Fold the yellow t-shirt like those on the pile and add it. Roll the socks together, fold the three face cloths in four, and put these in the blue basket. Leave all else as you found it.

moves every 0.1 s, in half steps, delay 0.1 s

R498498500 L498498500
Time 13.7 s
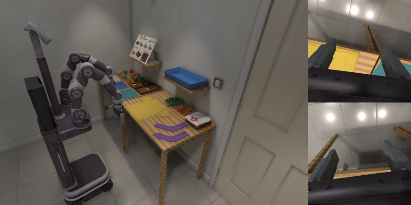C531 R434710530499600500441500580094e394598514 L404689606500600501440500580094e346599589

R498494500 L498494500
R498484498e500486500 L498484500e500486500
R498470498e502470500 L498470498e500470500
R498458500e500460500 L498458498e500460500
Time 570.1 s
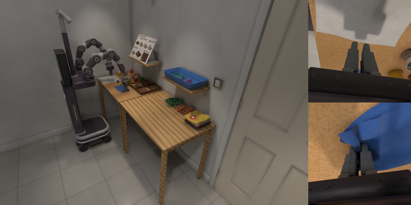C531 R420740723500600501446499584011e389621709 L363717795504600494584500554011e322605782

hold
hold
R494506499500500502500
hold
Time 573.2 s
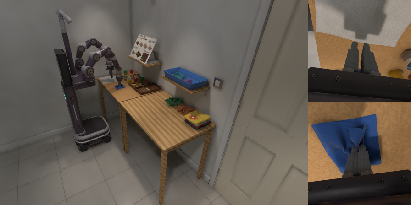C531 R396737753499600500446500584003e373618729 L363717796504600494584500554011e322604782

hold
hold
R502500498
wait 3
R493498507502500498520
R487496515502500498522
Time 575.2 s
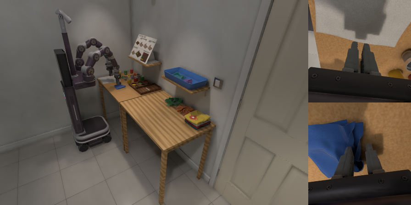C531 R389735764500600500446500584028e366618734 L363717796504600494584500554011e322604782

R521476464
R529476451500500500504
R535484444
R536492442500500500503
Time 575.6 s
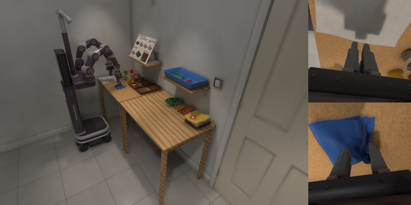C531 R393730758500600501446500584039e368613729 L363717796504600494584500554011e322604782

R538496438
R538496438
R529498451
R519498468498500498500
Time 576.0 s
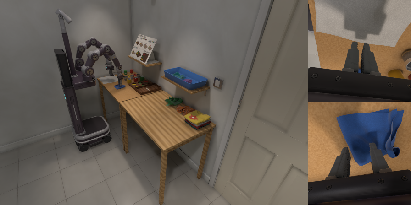C531 R401728745500600501446499584042e373611721 L363717796505600494584500554011e322604782

R510498483
hold
hold
hold
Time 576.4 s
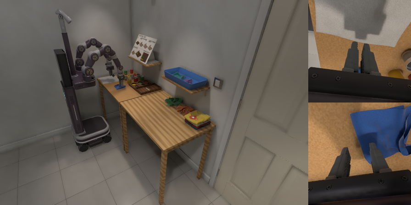C531 R404728740500600500446500584042e375611718 L363717795504600494584500554011e322604782

R498498498500494500503 L500502498500500500503
R498494498500486500500 L500506498500500500509
R496490496500478500500 L500510496502500502500
R496486496500470500500 L500514496502500502516
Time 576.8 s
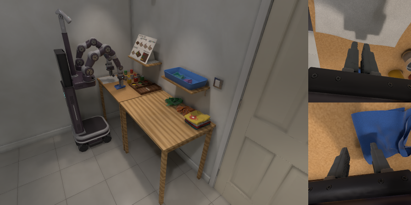C531 R404728740500600500442500582045e375611718 L363718795504600494584500554011e323605782

R495486494500466500500 L500518496
R495486494500464500503 L500518496502500500523
R495486494500464500500 L500516496
R495488494498466500500 L500516496502500500507
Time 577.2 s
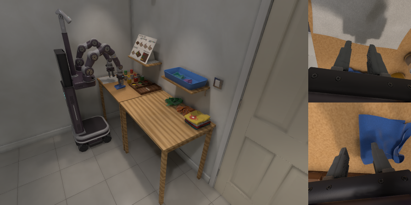C531 R403725739500600501424500565048e374609717 L363722795503600495584500554034e325607782

R495488494498466500500 L502516498502500502500
R497488494500466498503 L502516498502500502507
R497488494500466498500 L500514496
R495490494500466500500 L498514496500500500504
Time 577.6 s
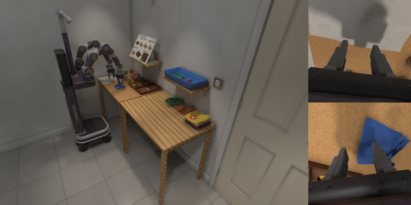C531 R403723738500600500409500543051e372607716 L364726794502600496584500554048e328610782

R495490494500464500500 L498514498
R495490494500464500500 L500514500502500500500
R496492496502466500500 L500514498
R495492494502466500504 L500514498
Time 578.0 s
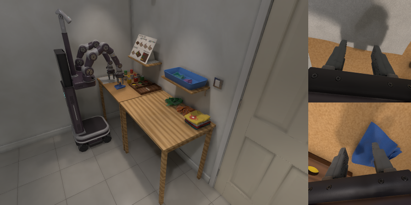C531 R402721737500600500401500516051e371605714 L364729794502600497584500554052e330612782

R495492494502466502500 L498514498
R495492494504466502500 L498514498500500500503
R495492494504466500500 L498514498
R493492495502466500500 L498512498
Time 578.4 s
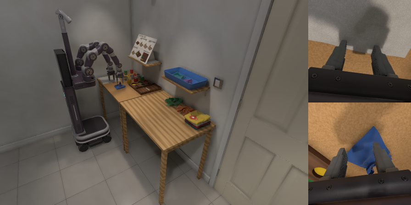C531 R401720736499600503400499490055e371604713 L364733794502600497584500554055e331615783

R493492495502466500500 L500512500
R493492495504466500503 L500512500
R495494494504466500500 L500510500
R495494494502468502500 L498510498500500500503
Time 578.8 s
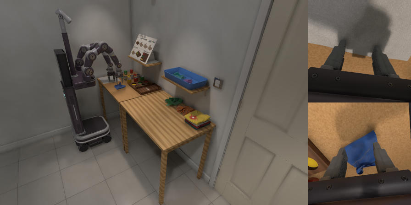C531 R400718735498600505407500464055e370602711 L364736794502600497584500554055e333617783

R496496496500474502500 L498508498
R496496496500484500500 L498506500
R496498498502492500500
hold
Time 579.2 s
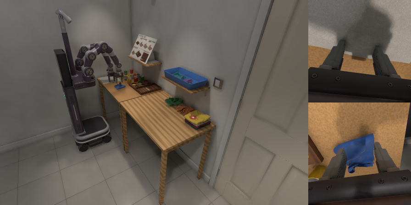C531 R400718734496600505415500447058e370602710 L364738793501600497584500554058e334619784

hold
hold
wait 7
L498502498
hold
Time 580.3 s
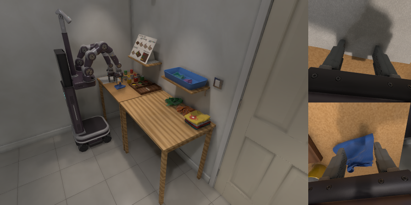C531 R400718735496600506416500446058e370602710 L364738794501600497584500554058e334619784

L500504500
L500504500
L498504498
L500504496
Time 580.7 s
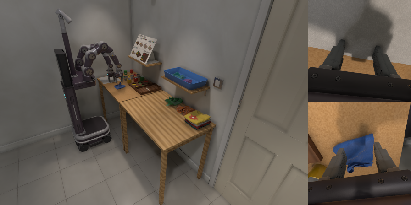C531 R400718735496600506416500446058e370602710 L364739794502600497584500554058e334620784

L503504490
L510502479
L515502470
L519502466
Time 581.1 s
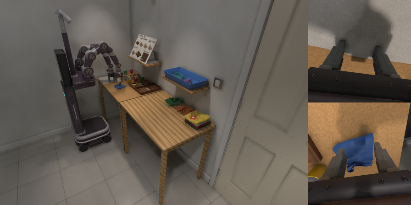C531 R399717735496600506416500446058e370602710 L365739792502600498584500554058e335620783

L500498498500500500500
hold
hold
hold
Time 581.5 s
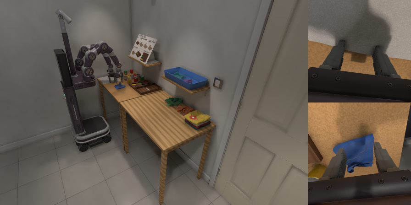C531 R400718734496600506416500446058e370602710 L366739791502600499584500555058e335620781

hold
hold
L498496500
L498494500
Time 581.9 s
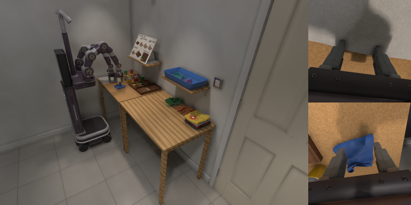C531 R400718734496600506416500446058e370602710 L366739791502600498584500554058e335620781

L500490500
L500488498
L498486498
L498486500498502500500
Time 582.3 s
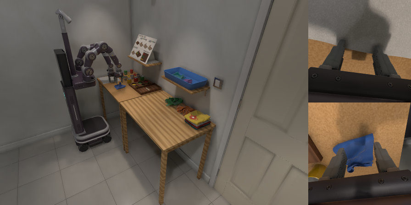C531 R400718735496600506416500446058e370602710 L366737791502600498584500554058e335619781

L498488500
L498488500
L498488500
L498488500
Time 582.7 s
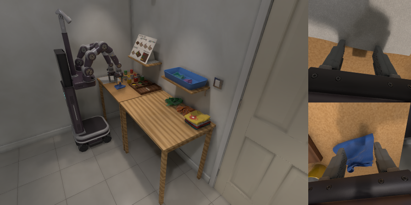C531 R400718735496600506416500446058e370602710 L366734791502600497584500554058e333617781

L498488500500500498500
L500490500
hold
hold
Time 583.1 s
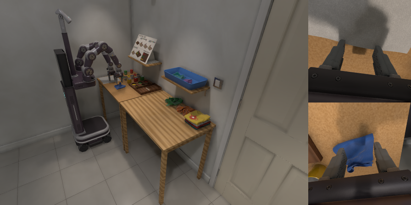C531 R400718735496600506416500446058e370602710 L366733791502600497584499554058e332615781

hold
R489498511 L498494500
R479498528 L496486500
R465498550 L492476505500500502500
R452498567 L491470511
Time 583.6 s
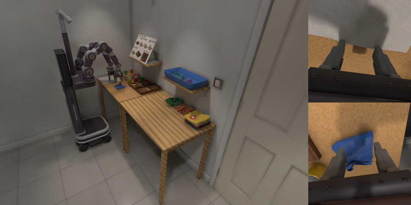C531 R398718737496600506416500446058e368602711 L366731791502600497584500554058e332614781

R447498574 L487470515
R447498576 L486470520502500500500
R447498576 L482472524502500502500
R447500576 L477474530
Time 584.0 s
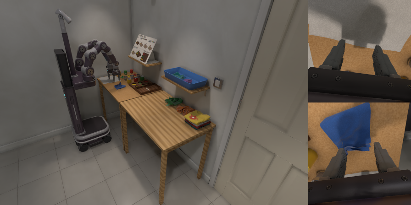C531 R387718753497600505416500446058e362603720 L364725794502600498584500554058e328609782

R447504576504500502500 L470476543
R447506576504500504500 L462476558502500502500
R447510576504500504500 L451478573
R451514573504500504500 L448480580
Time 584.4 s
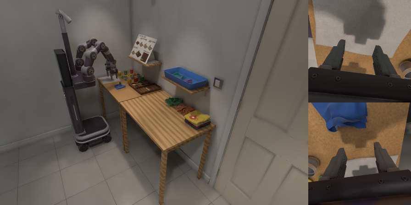C531 R376719769496600506416500446058e357606729 L357720804501600498584500554058e322606786

R461512556 L456484567502500502500
R475506535504500502500 L470490545
R489502515 L486494521
hold
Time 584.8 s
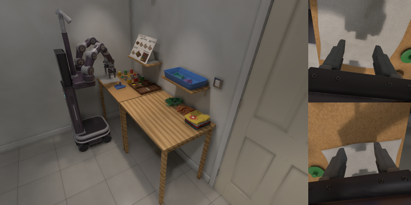C531 R368721782495600508416500446058e353611736 L348717818500600499584500554058e316604792

hold
R498498498
L498498498
hold
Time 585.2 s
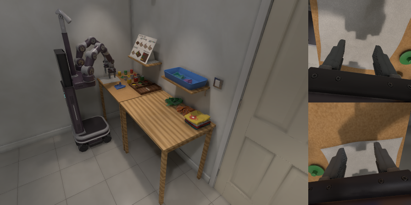C531 R368721782494599509416500446058e353611737 L348717819500600499584500554058e315604793

hold
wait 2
R496502504
R491510513498500498500
R486522521
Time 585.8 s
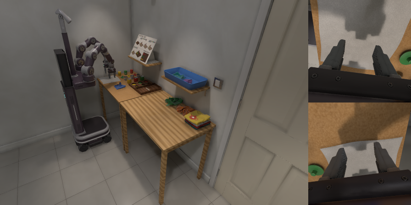C531 R368722783494599509416500446058e353611737 L347716819500600500584500554058e315604793

R483532528496500498500
R485536528496500496500
R488538523
R489542515500500498500 L500498496
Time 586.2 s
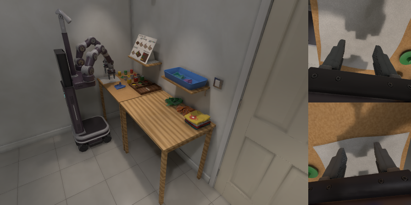C531 R365728789496600505416500446058e351618743 L347717819500600500584500554058e315604793

R493542511
R497532506500500500500
R498522502
hold
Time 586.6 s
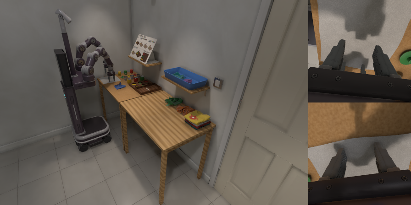C531 R363737792497600504416500446058e351626748 L347717819500600500584500554058e315604792

hold
R500498496
hold
hold
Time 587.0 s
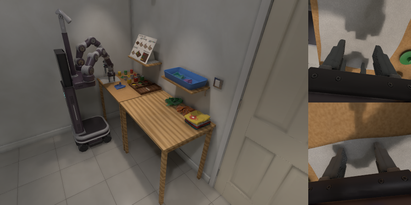C531 R363739792497600504416500446058e351627748 L347717819500600500584500554058e315604792

hold
R500500498
R500502498
R500504498
R498504498
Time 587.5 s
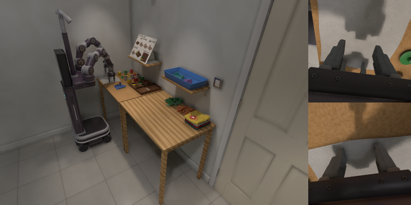C531 R363739792497600504416500446058e351627749 L347717819500600500584500554058e315604792

R498504498
R500504498
R500504498
R500504498
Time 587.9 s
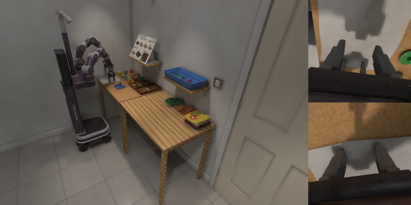C531 R363740792497600504416500446058e351628749 L347716819500600500584500554058e315604792

hold
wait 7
R500504498502500500497
hold
R500502500500500500496
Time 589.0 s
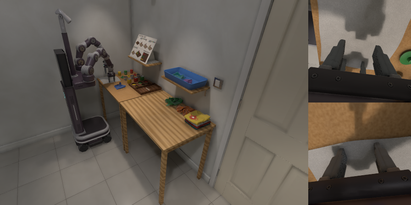C531 R363740792497600504416500446055e351628749 L347717819500600500584500554058e315604793

hold
R500504498
R500504498502500500500
R500502498502500500494
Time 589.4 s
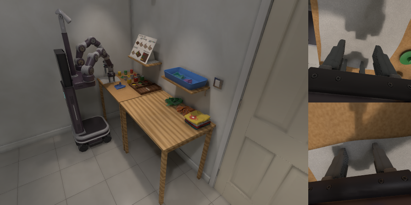C531 R363740792497600504416500446052e351628749 L347716819500600500584500554058e315604793

hold
hold
hold
R500504500500500500496
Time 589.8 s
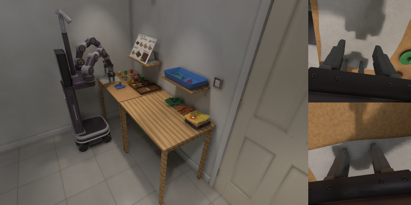C531 R363740792497600504416500446046e351628749 L347717819500600500584500554058e315604793

hold
R500504498502500500497
hold
R500504498500500500497
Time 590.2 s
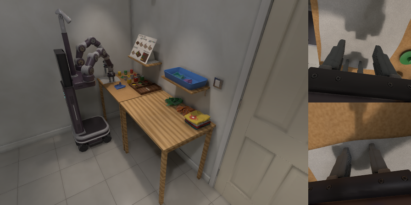C531 R363740792497600504416500446039e351628749 L347717819500600500584500554058e315604793

hold
R500502500502500500497
hold
R502502500502500500496
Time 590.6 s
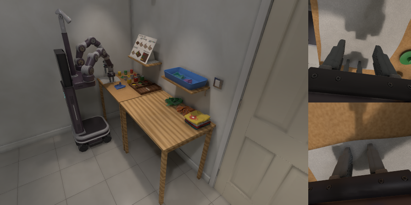C531 R363740792497600504415500447033e351628749 L347717819500600500584500554058e315604793

hold
R500504498500500500497
hold
R500504498500500500496
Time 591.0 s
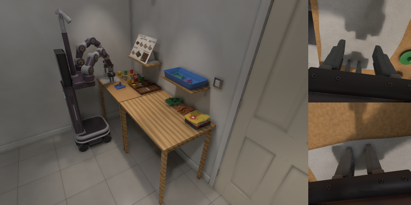C531 R363740792497600504415500447026e351628749 L347716819500600500584500554058e315604793

hold
R500502498502500500497
hold
R500504498500500500497
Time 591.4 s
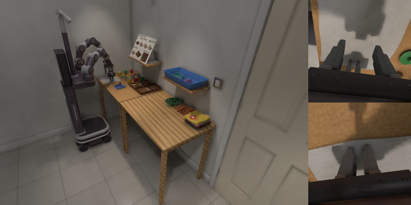C531 R363740792497600504415500447019e351628749 L347717819500600500584500554058e315604793

hold
R500504498502500500496
hold
R502502498500500500497
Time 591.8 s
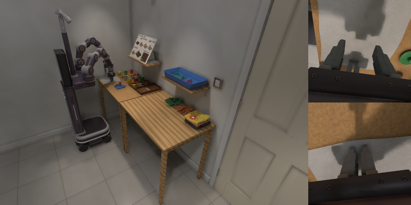C531 R363740792497600504415500447013e351628749 L347716819500600500584500554058e315604793

hold
R502504498502500500490
hold
R500502496
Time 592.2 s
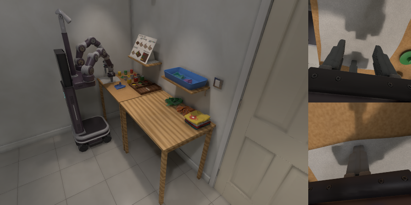C531 R363740792497600505415500447000e351628749 L347717819500600500584500554058e315604793

hold
R500504496
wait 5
R500486496498500500510 L500496496
R499466494498500500509 L501494494
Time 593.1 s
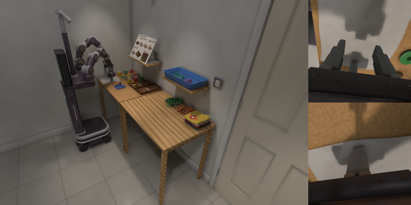C531 R363740792497600504415500447000e351628749 L347716819500600500584500554058e315604793

R505450491500508500500 L503492492
R510450483498518498507 L503490490
R520458474498526498500 L503488488
R527466465496532500505 L505490487
